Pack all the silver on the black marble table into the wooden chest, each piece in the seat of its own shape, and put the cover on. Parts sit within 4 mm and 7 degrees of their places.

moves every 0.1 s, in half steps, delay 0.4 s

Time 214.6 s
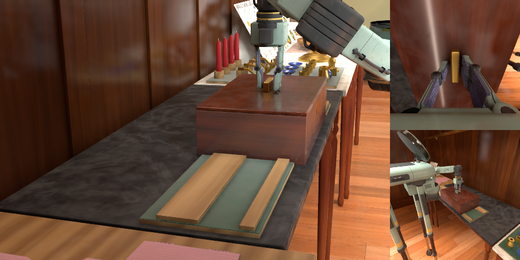C516 R549567592500600500595500468030e565523505

R500428500
R500440500
R500464500
R500484500
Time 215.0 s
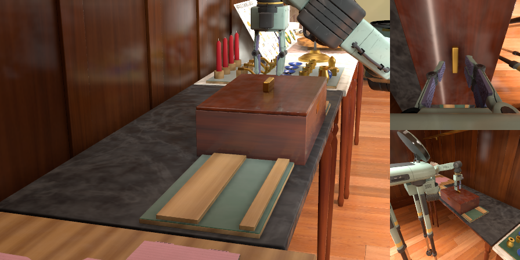C516 R549555592500600500595500468048e566520506

hold
hold
hold
hold
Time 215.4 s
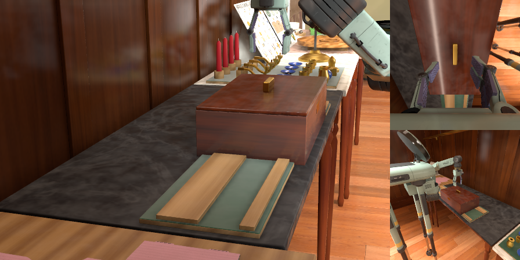C516 R549544592500600500595500468070e567515509

hold
hold
hold
hold
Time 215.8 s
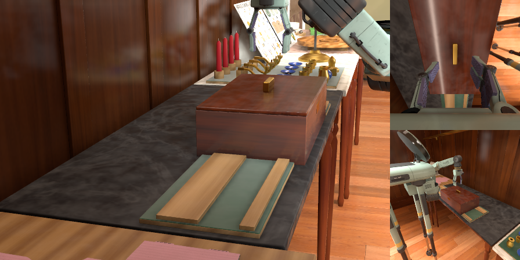C516 R549544592500600500595500468070e567514509

hold
hold
hold
hold
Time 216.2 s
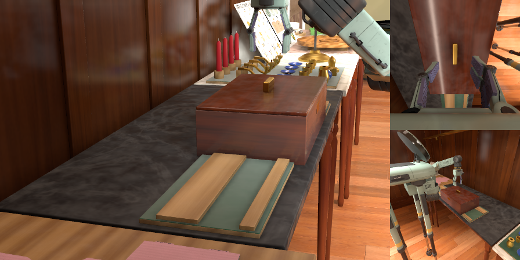C516 R549544592500600500595500468070e567514509

done
